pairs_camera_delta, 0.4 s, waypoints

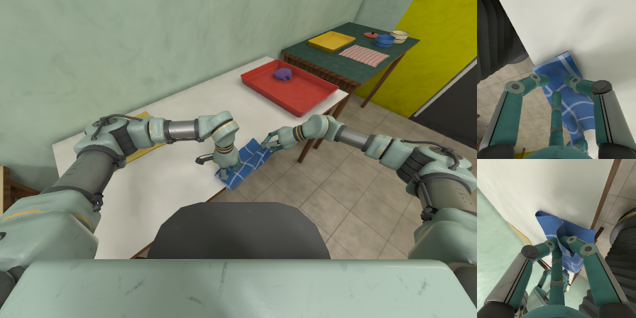R 116 -63 711, -71 21 67, 7 97 -23, 0, tips 0 -5 149, 10 8 149, -6 4 148. L -44 49 637, 0 58 81, -77 -52 37, 26, tips 0 22 146, 18 -11 147, -18 -10 146. Base. Head 0 54. Camera 588, 0 -58 -82

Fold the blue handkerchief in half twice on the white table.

R: position x=+0 y=+0 z=+0 grip=-1 thumb thumb_x=+0 thumb_y=+14 thumb_z=-7 index index_x=-16 index_y=-11 index_z=-9 middle middle_x=+13 middle_y=-8 middle_z=-8 | L: position x=+1 y=+16 z=+18 grip=-12 thumb thumb_x=+0 thumb_y=-6 thumb_z=+0 index index_x=-6 index_y=+4 index_z=+0 middle middle_x=+6 middle_y=+3 middle_z=+0 | base forward=+0 left=+0 turn_left=+0.0
